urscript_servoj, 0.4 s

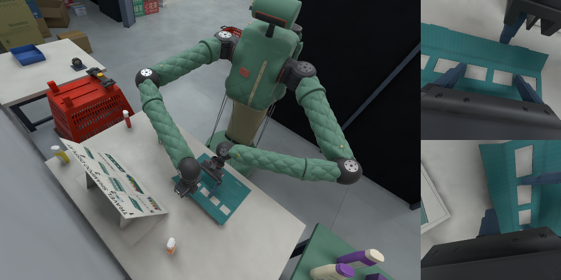R joints 86 16 -94 80 -94 84 -17, 862 72 37, 2 -1 -100, -99 16 -2, 0. L joints 79 44 -96 118 33 -68 78, 781 101 17, 67 -11 -73, -16 -99 0, 110. Torso joints 595. Base. Camera 1187 278 891, -59 -26 -76, -53 84 12
servoj([1.5041, 0.2838, -1.6455, 1.3971, -1.6441, 1.4597, -0.2895]) # right
rq_move(255) # right
servoj([1.3721, 0.7651, -1.6800, 2.0624, 0.5763, -1.1861, 1.3673]) # left
rq_move(0) # left
set_torso([0.595])
set_base([0.000, 0.000, 0.0000])

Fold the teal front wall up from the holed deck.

servoj([1.5076, 0.2952, -1.6374, 1.4492, -1.6264, 1.4736, -0.2516]) # right
servoj([1.3655, 0.7594, -1.6848, 2.0477, 0.5845, -1.1805, 1.3656]) # left
set_torso([0.593])
set_base([0.000, 0.000, -0.0001])
